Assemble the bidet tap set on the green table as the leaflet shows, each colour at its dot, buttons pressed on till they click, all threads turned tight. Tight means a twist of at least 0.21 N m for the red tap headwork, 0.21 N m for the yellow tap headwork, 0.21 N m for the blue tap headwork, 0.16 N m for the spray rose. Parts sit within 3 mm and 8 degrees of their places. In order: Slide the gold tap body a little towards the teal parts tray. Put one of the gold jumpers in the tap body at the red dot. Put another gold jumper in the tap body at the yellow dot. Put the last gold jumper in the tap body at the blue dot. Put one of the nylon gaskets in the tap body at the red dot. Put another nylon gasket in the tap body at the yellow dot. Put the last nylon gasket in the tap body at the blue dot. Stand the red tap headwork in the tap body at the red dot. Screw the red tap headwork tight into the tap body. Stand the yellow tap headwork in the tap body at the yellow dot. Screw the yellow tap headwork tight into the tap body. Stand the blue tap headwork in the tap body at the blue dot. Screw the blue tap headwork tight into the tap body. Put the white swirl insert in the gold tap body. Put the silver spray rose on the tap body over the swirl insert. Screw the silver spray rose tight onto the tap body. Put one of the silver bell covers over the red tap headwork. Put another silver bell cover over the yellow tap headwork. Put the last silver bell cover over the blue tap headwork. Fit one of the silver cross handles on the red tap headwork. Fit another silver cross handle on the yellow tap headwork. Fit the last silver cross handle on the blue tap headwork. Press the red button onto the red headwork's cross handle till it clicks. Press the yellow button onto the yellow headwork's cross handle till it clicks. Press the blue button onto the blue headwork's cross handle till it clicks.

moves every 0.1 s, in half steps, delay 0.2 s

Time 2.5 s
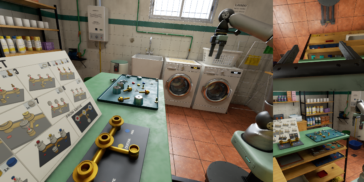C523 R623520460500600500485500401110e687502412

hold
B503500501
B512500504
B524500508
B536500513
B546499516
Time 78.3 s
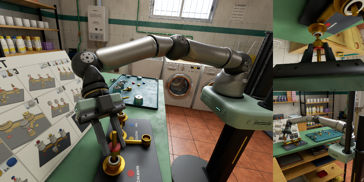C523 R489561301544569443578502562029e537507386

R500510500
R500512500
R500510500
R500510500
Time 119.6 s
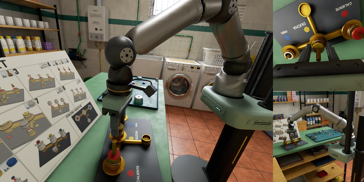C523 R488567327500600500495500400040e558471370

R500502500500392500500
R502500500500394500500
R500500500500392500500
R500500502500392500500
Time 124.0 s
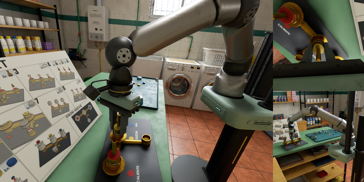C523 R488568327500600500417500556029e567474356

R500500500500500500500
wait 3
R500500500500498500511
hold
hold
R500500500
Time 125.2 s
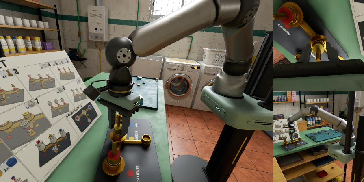C523 R488568327500600500414500551040e566474356

R500500500500384500500
R500500500500384500500
R500500500500384498500
R500500500500384498500
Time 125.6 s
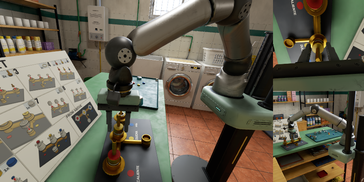C523 R488568327500600500404500471040e563472362

R500500500500384500500
R500500500500384500500
R500500500500384500500
R500500500500384500500
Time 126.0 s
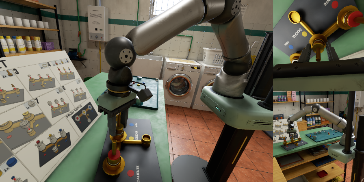C523 R488568327500600500462500407040e559471368

R500500500500384498500
R500500500500384498500
R500502500500384500500
R502500500500384500500
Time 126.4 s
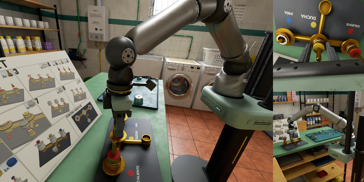C523 R488568327500600500539500408040e557471372

R500500500500384500500
R498500500500384500500
R500500500500384500500
R502500500500384500500
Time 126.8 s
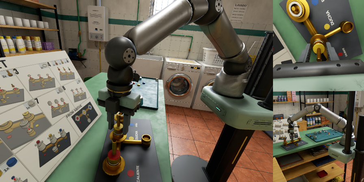C523 R488568327500600500599500483040e552473379

R500500502500384500500
R500500500500386500500
R500500500500388500460
R500500500500424500500
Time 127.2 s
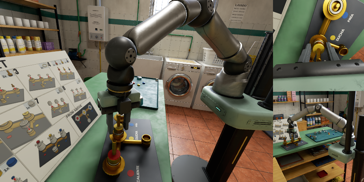C523 R488568327500600500582500557040e550474383

R500502500500470500500
hold
R500502502500504500500
R500502502500540500500
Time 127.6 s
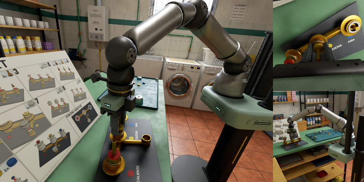C523 R488568327500600500538500592029e548476386

R500502502500584500500
R500502500500606500500
R500502500500610500500
R498502500500610500500
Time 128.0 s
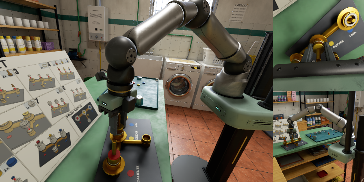C523 R488568327500600500565500576029e549475385

R498502500500610500500
R498502500500610500500
R498502500500612500500
R498502500500610500500
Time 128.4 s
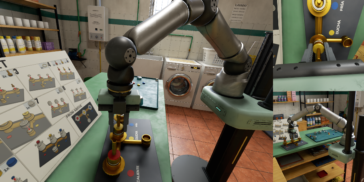C523 R488568327500600500600500492029e553472378

R498502500500610500500
R496502501500610500500
R496502501502610500500
R496502501502610500500
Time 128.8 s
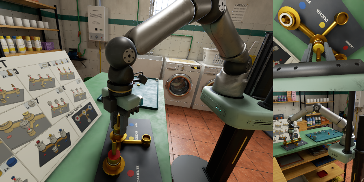C523 R488568327500600500568500427029e555471375

R496502501500610502500
R496502503500610502500
R496502503502610502500
R496502503502610502500
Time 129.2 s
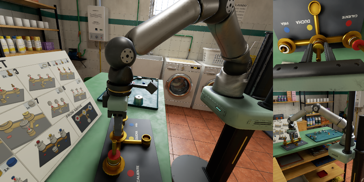C523 R488568327501600500481500402029e559471368

R496502503502610500500
R496502503502610500500
R496502503502610502500
R497502505502610502500
